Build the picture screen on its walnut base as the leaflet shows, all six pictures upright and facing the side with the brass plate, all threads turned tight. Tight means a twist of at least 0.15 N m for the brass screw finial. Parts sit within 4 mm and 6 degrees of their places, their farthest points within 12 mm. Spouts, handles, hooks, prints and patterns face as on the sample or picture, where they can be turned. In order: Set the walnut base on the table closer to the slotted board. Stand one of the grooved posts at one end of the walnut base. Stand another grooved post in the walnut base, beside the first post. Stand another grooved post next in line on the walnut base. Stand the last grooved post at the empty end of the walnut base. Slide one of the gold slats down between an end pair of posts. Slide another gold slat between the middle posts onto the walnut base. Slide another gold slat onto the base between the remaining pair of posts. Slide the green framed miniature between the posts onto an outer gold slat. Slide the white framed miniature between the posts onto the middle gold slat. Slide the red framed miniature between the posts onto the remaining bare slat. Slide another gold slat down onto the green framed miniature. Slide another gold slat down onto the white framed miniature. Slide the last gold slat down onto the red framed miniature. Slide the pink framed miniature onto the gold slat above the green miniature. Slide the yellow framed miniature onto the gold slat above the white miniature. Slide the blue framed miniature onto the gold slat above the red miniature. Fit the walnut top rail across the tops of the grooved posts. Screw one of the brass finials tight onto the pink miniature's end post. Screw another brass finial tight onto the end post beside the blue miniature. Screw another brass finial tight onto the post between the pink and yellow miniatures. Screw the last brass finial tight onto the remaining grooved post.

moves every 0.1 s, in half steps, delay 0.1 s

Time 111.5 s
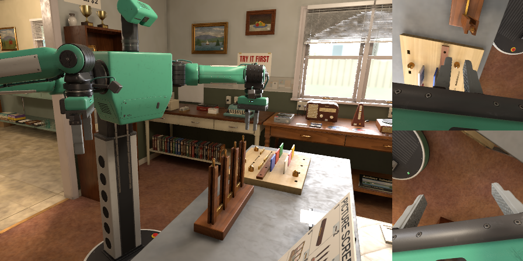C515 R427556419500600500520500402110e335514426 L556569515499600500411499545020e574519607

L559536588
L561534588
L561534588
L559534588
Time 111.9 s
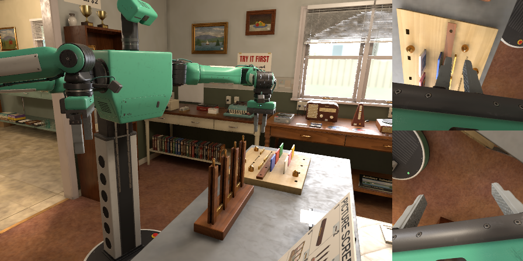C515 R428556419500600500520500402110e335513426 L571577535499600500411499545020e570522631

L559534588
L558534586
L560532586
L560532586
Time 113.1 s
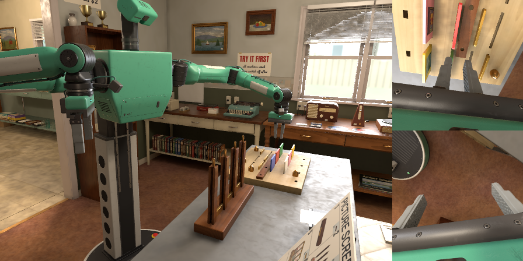C515 R428556419500600500520500402110e335513426 L608598587499600499411500546020e554522661

L533518552
L522512537
L514508525
L505502511
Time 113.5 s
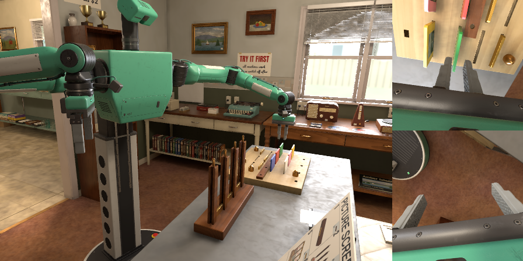C515 R428556419500600500520500402110e335513426 L616603598499600498411500546020e553522663

L501498504
hold
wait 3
L495498497
hold
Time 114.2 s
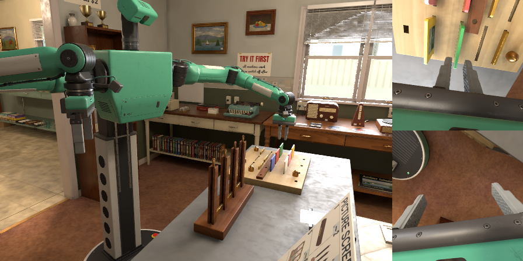C515 R428556419500600500520500402110e335513426 L617603599499600499411500546020e553522663

L497496499
hold
hold
L498514501e506498494
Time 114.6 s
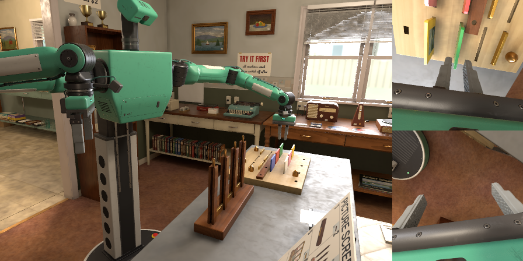C515 R428556419500600500520500402110e335513426 L617603599499600499411500546020e553522663

L497530499e512500486
L497534499
L498530501
L499526503
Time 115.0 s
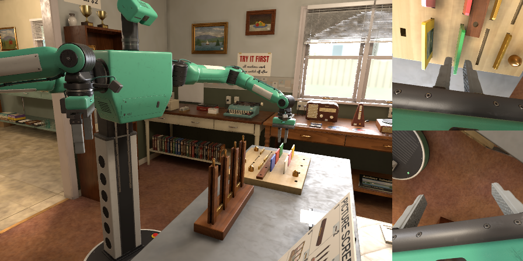C515 R428556419500600500520500402110e335513426 L617609599499600498411500546020e554523661

L499520503
L498510501
hold
hold
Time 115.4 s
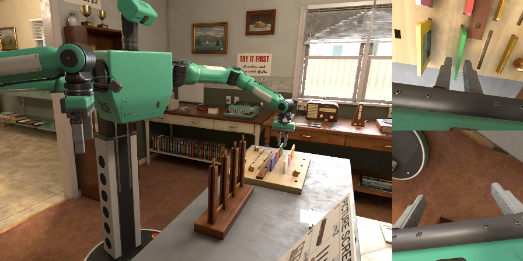C515 R428556419500600500520500402110e335513426 L617613599499600498411500546020e555523660

L498498501500500500480
hold
hold
hold
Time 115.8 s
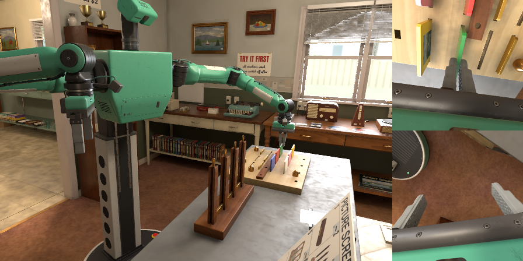C515 R428556419500600500520500402110e335513426 L617613599499600499411500546005e555523660

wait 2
L498478501
L497458499
L494442495
L492432494
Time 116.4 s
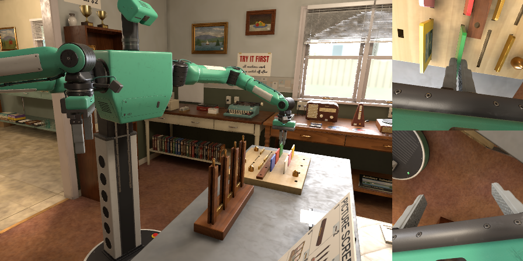C515 R428556419500600500520500402110e335513426 L617608599499600499411500546005e554522662

L491428490
L492434488
L489448485
L483460478
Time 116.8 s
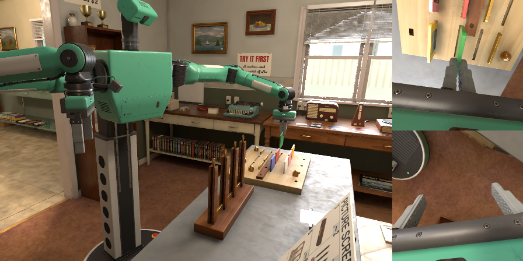C515 R428556419500600500520500402110e335513426 L615594596499600499411500546005e552520664

L470466459
L461466441
L450462426
L443458417
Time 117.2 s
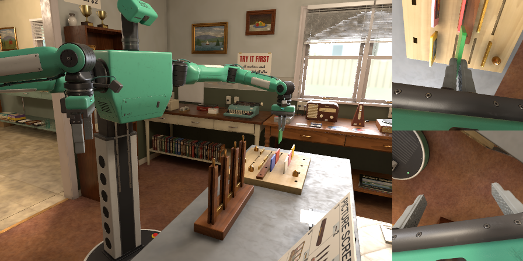C515 R428556419500600500520500402110e335513426 L609587587499600499411500546005e554520661

L441454412
L442454414e529494459
L442456415
L444456415
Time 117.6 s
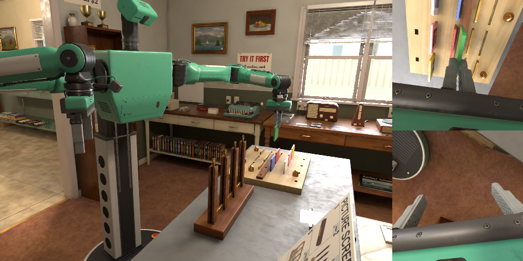C515 R428556419500600500520500402110e335513426 L597577569500600499411500546005e560519653

L442456414
L442456414
L442456415
L442454415
